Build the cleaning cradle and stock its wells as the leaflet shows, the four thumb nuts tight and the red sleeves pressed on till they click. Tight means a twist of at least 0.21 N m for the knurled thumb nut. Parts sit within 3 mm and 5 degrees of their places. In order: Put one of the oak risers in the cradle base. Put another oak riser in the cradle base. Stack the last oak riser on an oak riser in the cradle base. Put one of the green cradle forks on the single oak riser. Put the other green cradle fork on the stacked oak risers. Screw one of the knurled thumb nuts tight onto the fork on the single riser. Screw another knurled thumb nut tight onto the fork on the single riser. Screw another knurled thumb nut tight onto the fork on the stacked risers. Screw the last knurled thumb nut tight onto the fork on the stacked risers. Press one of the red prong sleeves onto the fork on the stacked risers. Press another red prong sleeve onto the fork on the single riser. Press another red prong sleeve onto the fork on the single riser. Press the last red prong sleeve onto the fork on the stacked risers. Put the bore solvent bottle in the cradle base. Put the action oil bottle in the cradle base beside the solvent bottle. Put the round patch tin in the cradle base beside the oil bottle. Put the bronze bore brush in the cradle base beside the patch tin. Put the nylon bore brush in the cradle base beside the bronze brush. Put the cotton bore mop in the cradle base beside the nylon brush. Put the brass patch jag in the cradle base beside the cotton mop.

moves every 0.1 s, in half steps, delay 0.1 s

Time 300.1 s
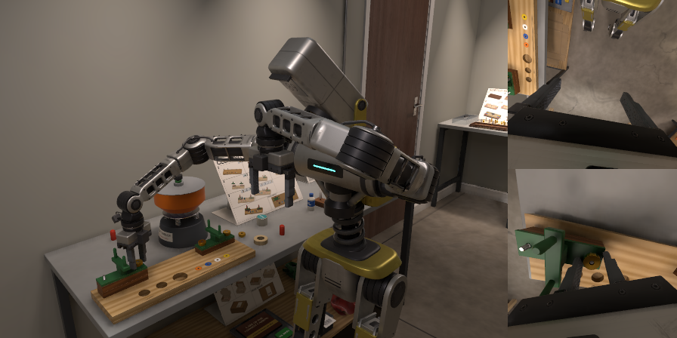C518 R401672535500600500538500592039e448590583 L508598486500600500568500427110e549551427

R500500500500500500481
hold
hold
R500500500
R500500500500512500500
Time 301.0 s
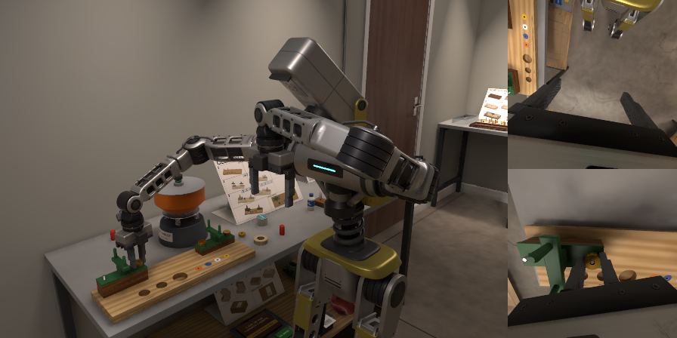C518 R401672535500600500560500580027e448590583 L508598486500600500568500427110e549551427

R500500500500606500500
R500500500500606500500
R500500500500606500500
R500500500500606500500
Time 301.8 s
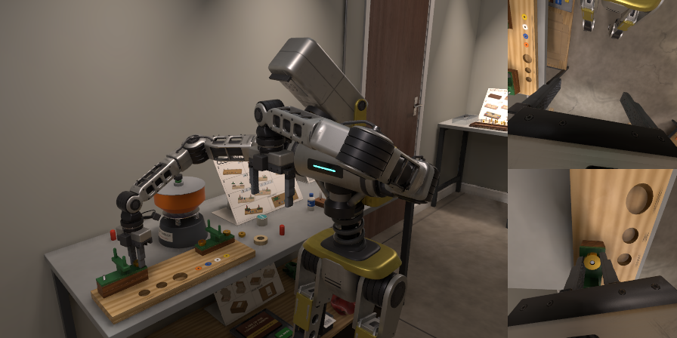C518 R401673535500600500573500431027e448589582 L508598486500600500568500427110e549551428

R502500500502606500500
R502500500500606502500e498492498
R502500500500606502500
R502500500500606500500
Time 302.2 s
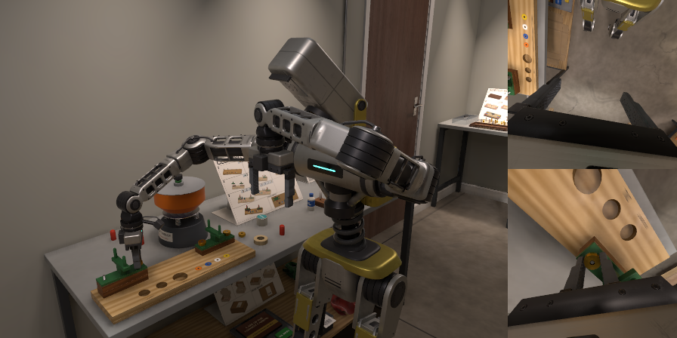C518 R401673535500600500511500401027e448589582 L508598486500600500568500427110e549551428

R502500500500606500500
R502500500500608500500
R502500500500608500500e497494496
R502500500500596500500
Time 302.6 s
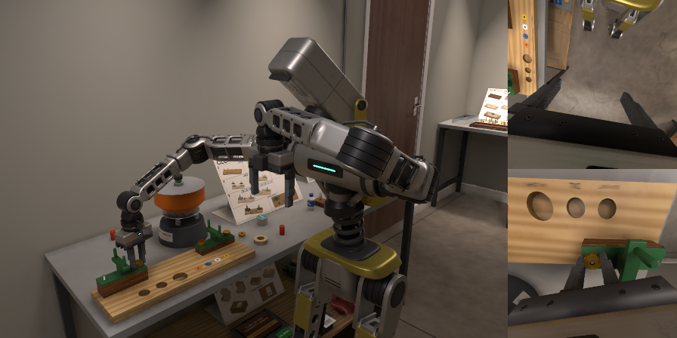C518 R401673535500600500437500423027e448589583 L508598486500600500568500427110e549551428

R500500500500576500500
R500502502500548500490
R500500502500522500500
hold
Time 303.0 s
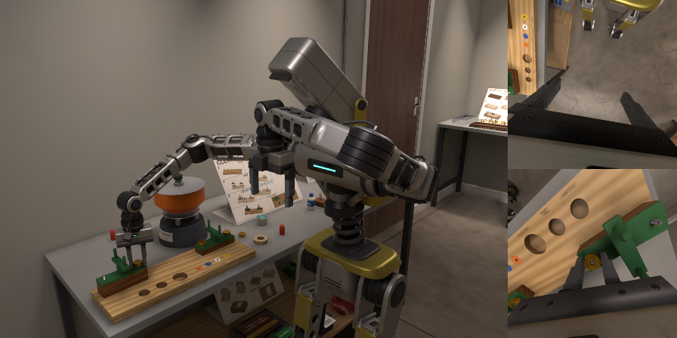C518 R401673535500600500406500467030e447588582 L508598486500600500568500427110e549551427

hold
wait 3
R500500500500500500510
hold
R500500500
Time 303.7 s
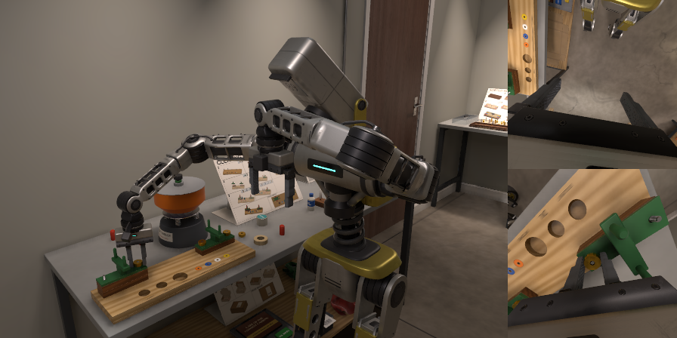C518 R401673535500600500405500470039e447588582 L508598486500600500568500427110e549551427

hold
R500490500
R500470500
R507448507500496500500
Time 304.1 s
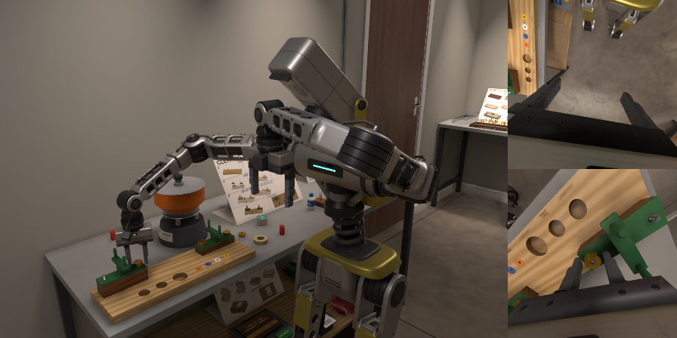C518 R401671535500600500405500470039e448588583 L508598486500600500568500427110e549551427

R519430522500488500500
R534428540500478500511
R546438554500468500500
R550454558500466498500
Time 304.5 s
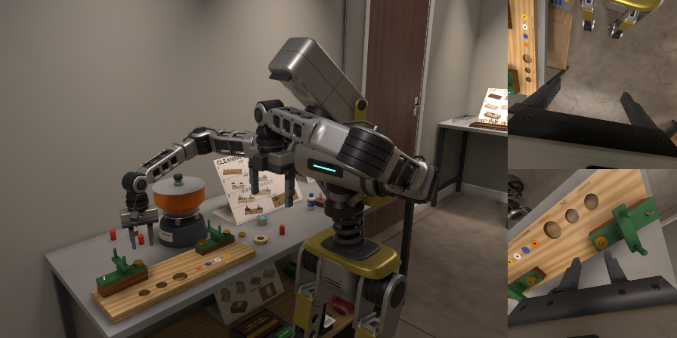C518 R408655543499600500411499455050e454584597 L508598486500600500568500427110e549551427

R550464554502468498500
R543472546502472500500
R534478540500476500500
R524484529500482498500
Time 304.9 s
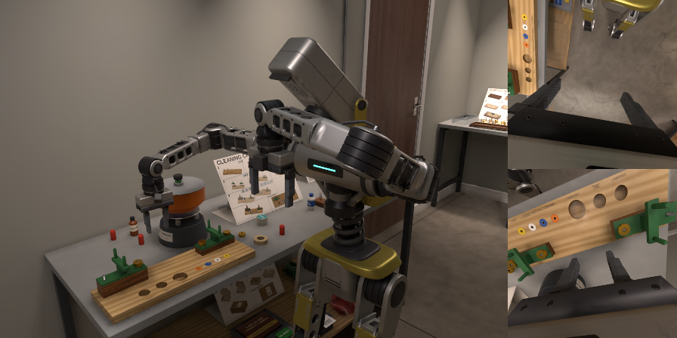C518 R417649554499600500422499437050e463585609 L508598486500600500568500427110e549551427

R517490518500488498500
R510494511
hold
hold
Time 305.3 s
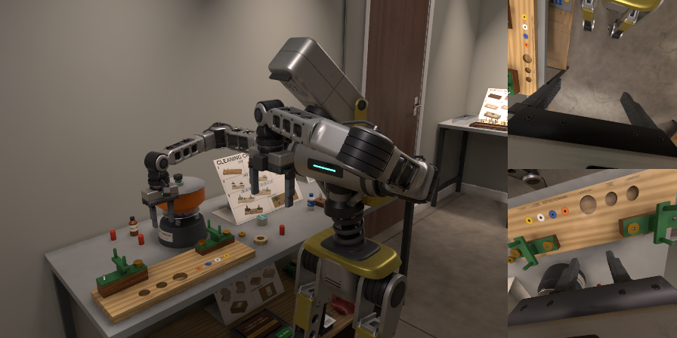C518 R419647557500600500426500433050e466585612 L508598486500600500568500427110e549551427

hold
B496500500
B487500499
R502500502 B474500499
B461500499
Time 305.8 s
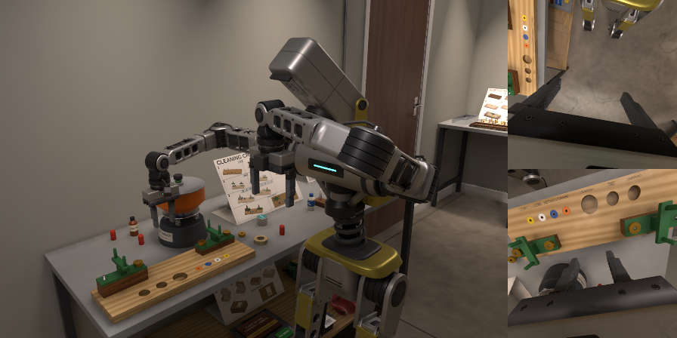C518 R422647559500600500426500433050e470585616 L510598488500600500568500427110e553551431

B450500498
B443500497
B439500497
B439500498
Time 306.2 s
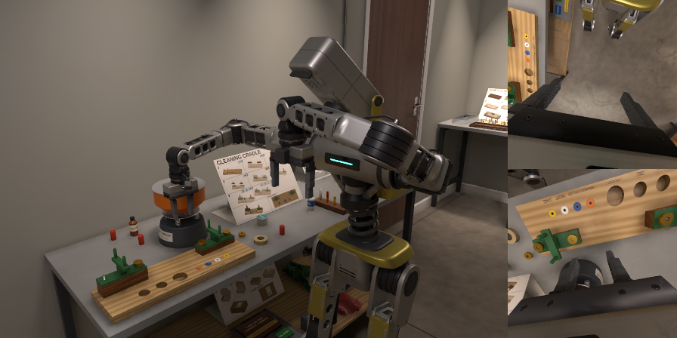C518 R436647573500600500425500434050e483585628 L524598502500600500568500426110e565551443

B442500498
B449500498
B458500498
B469500499
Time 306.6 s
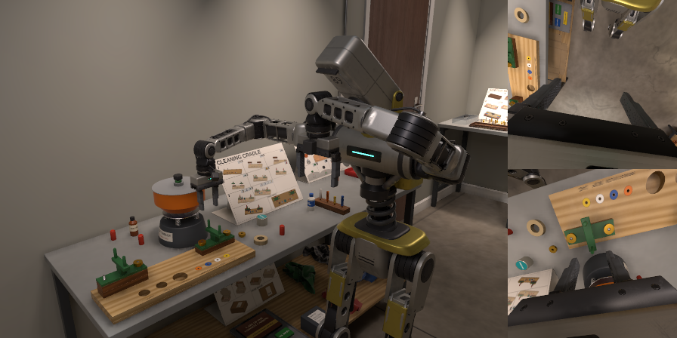C518 R455647592500600500425500434050e502585646 L543598520500600500567500426110e583551460

B482500499
hold
hold
R507516509500494500500 B500500500
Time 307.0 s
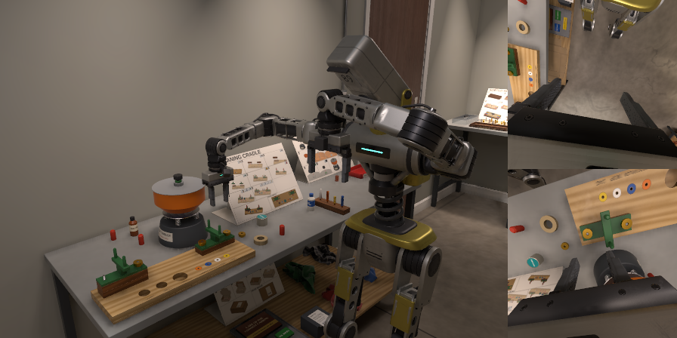C518 R462647598500600500424500434050e509585652 L550598526500600500567500426110e590551466

R521530523500486500500
R536548537500478500500
R541564545500472500500
R545572550500470500500
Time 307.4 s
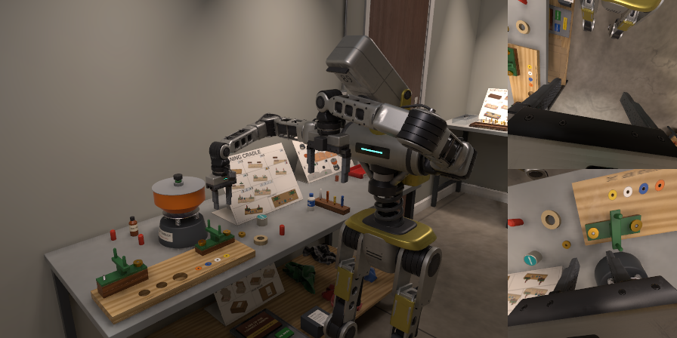C518 R467655604500600500433500426050e516586658 L550598526500600500567500426110e590551467

R548574554500468500500
R545570550500470500500
R538564541500474500500e528504514
R527554531500482500500
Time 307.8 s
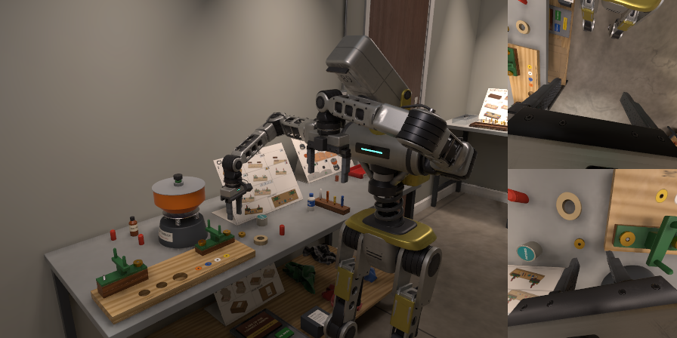C518 R477671615500600500452500412050e523586663 L550598526500600500567500426110e590551467

R519546520500488500500
R512536512
R503522506500498500500
R500510500
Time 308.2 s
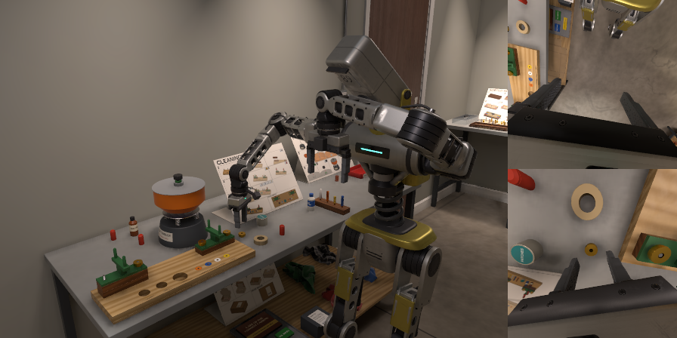C518 R481680619500600500459500409050e523586663 L550598526500600500567500426110e590551467

hold
R500500500
hold
R500504500
R502520500
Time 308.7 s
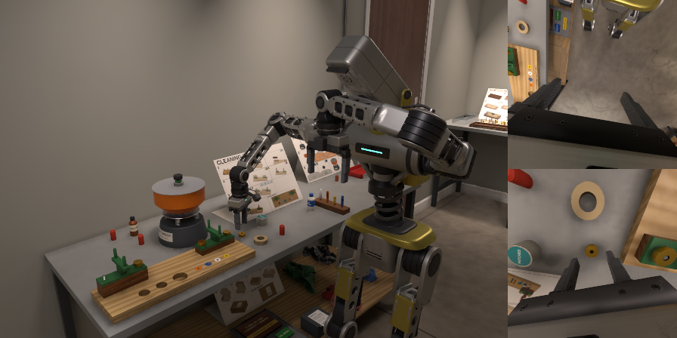C518 R481681619500600500459500409050e523586662 L550598526500600500567500426110e590551467

R502536502
R503542504
R502538502
R500528500
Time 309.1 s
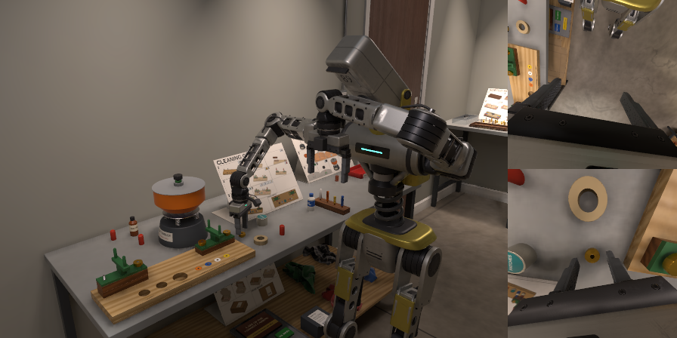C518 R481688619500600500459500409050e519587660 L550598526500600500567500426110e590551467

R500520500
hold
R500502500
hold
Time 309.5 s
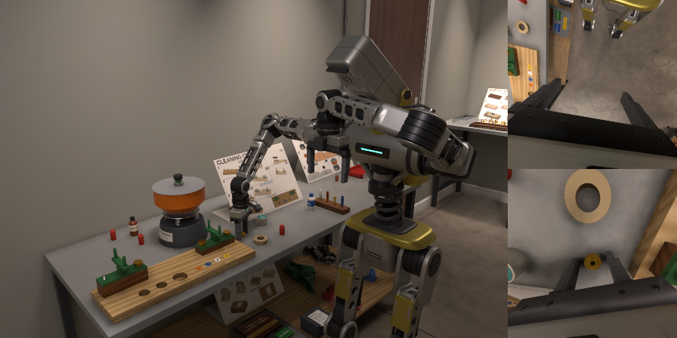C518 R481692619500600500459500409050e516587658 L550598526500600500567500426110e590551467

R500500500500500500460
R500500500502500500460
R500500500502500500460
R500500500500500500490
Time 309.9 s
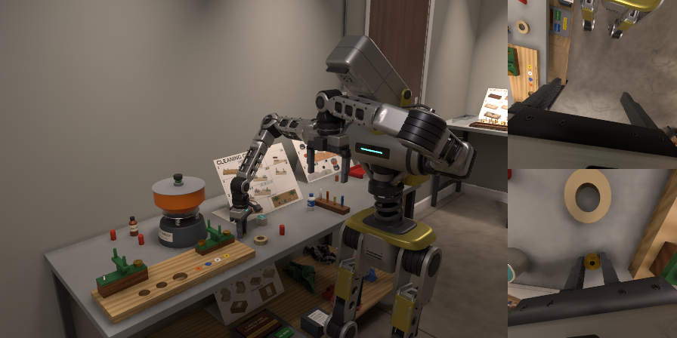C518 R481692619500600501459501409028e516587658 L550598526500600500567500426110e590551467

R500500500498500500490
R500500500500500500490
hold
hold
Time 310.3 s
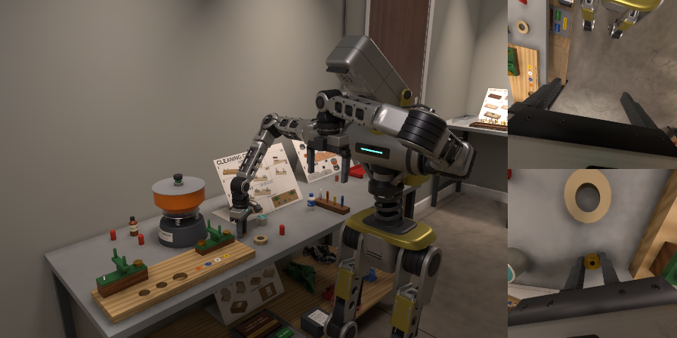C518 R481692619500600501459500409028e516587658 L550598526500600500567500426110e590551467

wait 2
R500482498e505492507
R497460496500498500500
R490438487500490498500
R478424473500484498500
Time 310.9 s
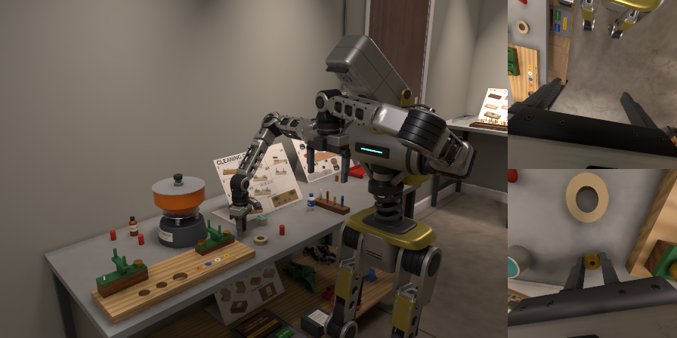C518 R481688619500600501460501408028e518586659 L550598526500600500567500426110e590551467

R466422458500476500500
R456428448500468500500
R451434442500466500500
R451438440500466500500
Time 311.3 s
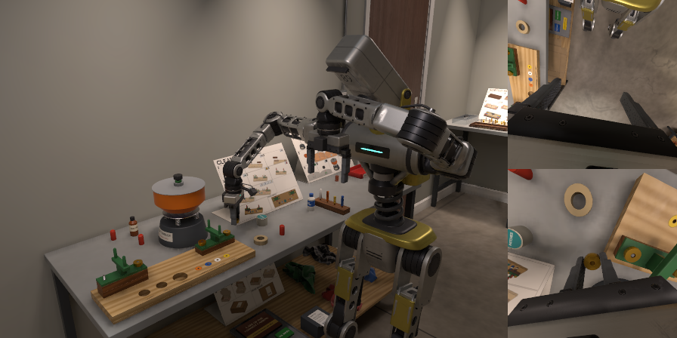C518 R474672611500600500477500403028e517585659 L550598526500600500567500426110e590551467

R451440440500464500500
R453440442500466500500
R456446448500468500500
R461452453500472500500
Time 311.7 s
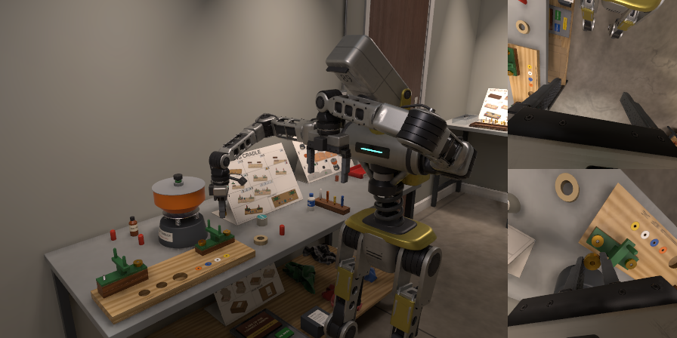C518 R464658598500600500503500400028e508585651 L550598526500600500567500426110e590551467

R468460462500478500500
R476468471500482500500
R483480480500488502500
R488486486498492502500
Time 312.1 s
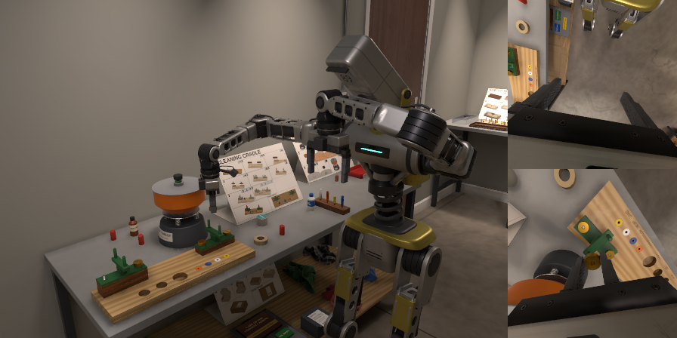C518 R457649589501600501521500402028e502585644 L550598526500600500567500426110e590551467

hold
hold
hold
R500500500
hold
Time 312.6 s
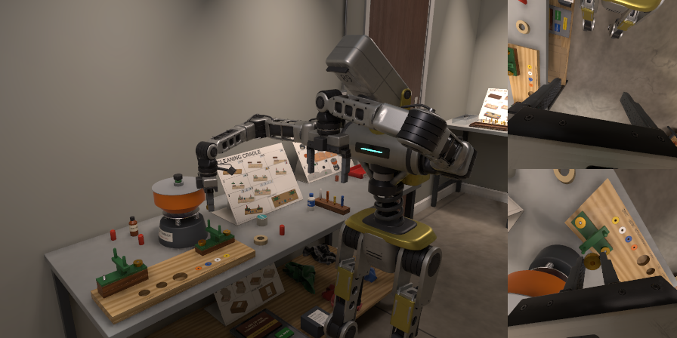C518 R455647587500600500525500403028e501584643 L550598526500600500567500426110e590551467

B505500500
B515500500
B526500500
R495502497502500498500 B536500500
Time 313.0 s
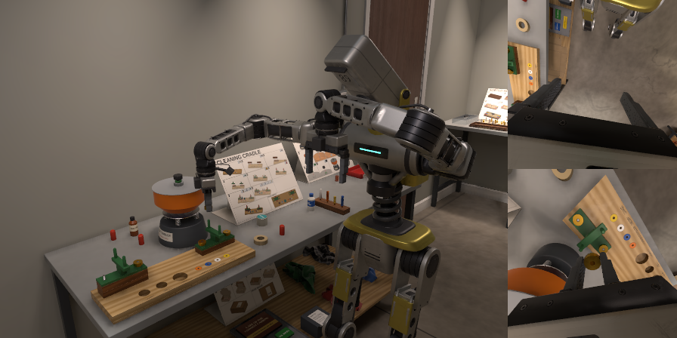C518 R453647585499600500525500403028e499584641 L547598524500600500567500426110e588551465

R498502498 B544500499
B552500499
B558500499
B563500500
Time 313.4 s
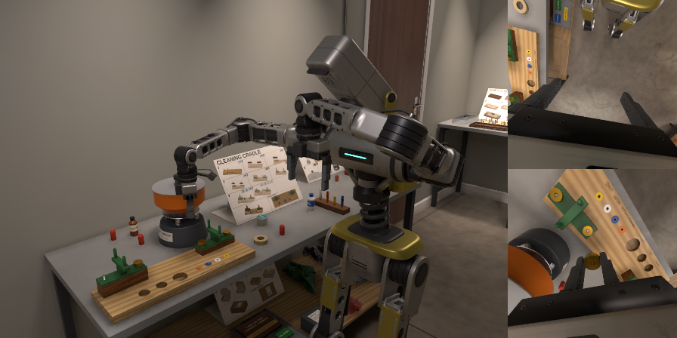C518 R437647571500600500524500403028e485584628 L532598510500600500567500426110e574551452

B565500500
B566500499
B566500499
B564500499
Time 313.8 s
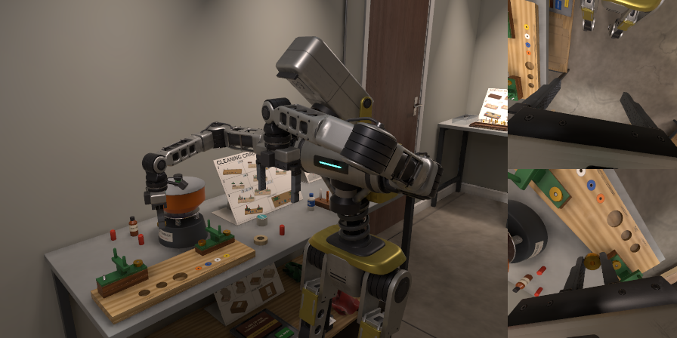C518 R416648552500600500524500403028e464584609 L510598491500600500567500426110e553551433

B560500499
B554500499
B548500500
B539500500
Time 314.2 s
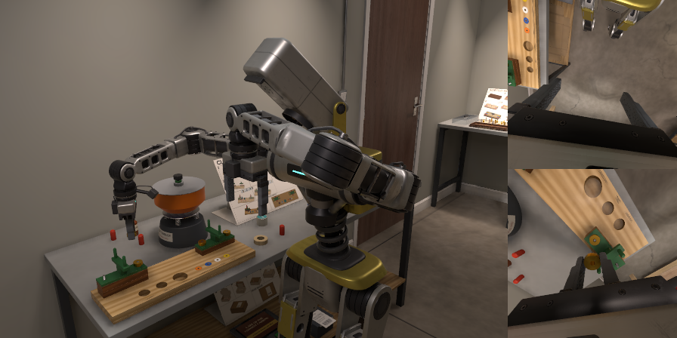C518 R396648535501600500524500403028e444584592 L491598474500600500567500425110e532551416

B530500500
B520500500
B510500500
hold
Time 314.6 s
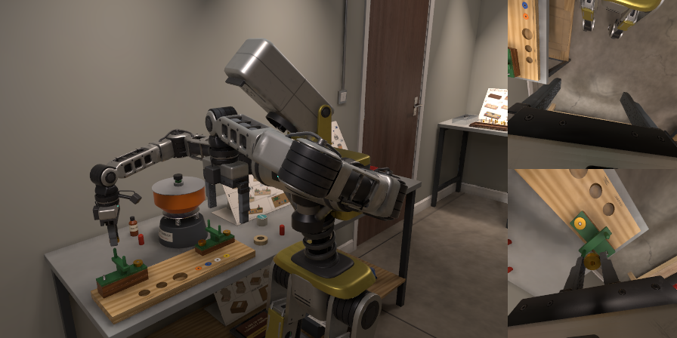C518 R387648527501600500524500403028e433584582 L481598465500600500567500425110e521551406

hold
hold
hold
R490512487500494500500e492512489
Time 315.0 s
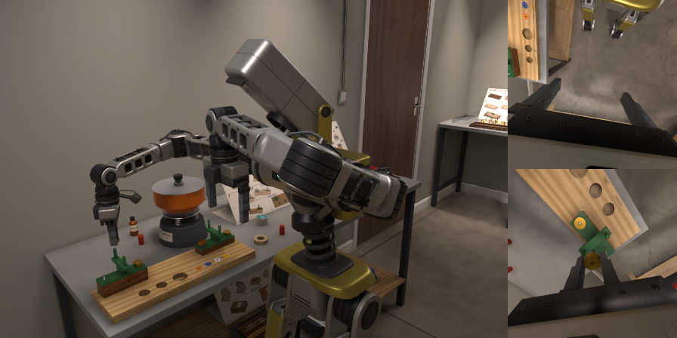C518 R388648527500600500524500403028e434584582 L482598466500600500567500425110e522551406

R483526476500486500500
R475542463500478500500
R468550458498474502500
R473552463498478502500
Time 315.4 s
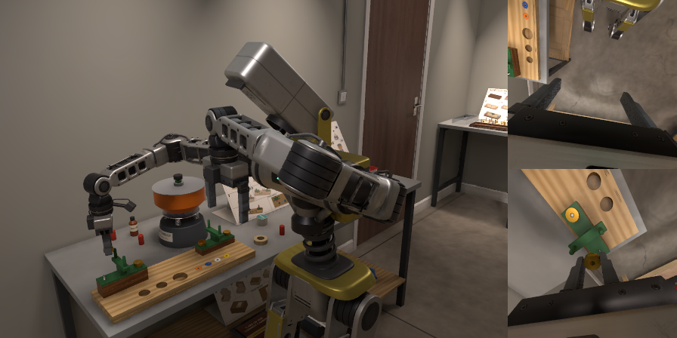C518 R383654521501600500536500407028e430587577 L482598466500600500567500425110e522552406

R482546474500484502500
R490534485
R495522495500496500500
R500512500
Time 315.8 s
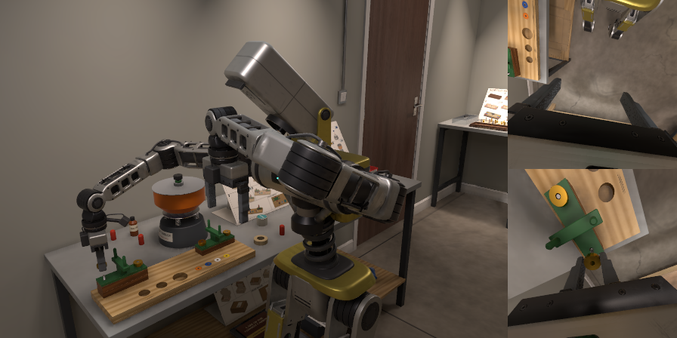C518 R380663516500600500545500411028e426589569 L482598466500600500567500425110e522552406

hold
R500500500
hold
R500502500
R502510502
R502520502498500500500
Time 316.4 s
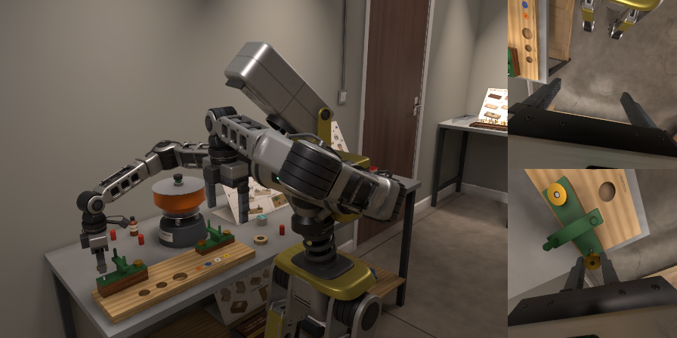C518 R380665516500600500545500411028e426590569 L482598466500600500567500425110e522552406

R500522502
R500518500
R500514500
R500510500
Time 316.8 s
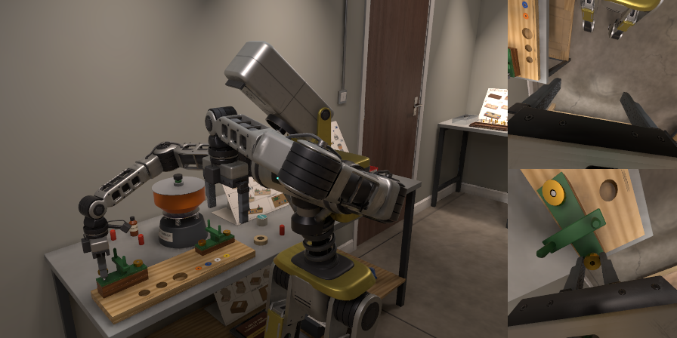C518 R380669517500600499545499411028e426591568 L482598466500600500567500425110e522552406

hold
R500500500
hold
hold
R500504500
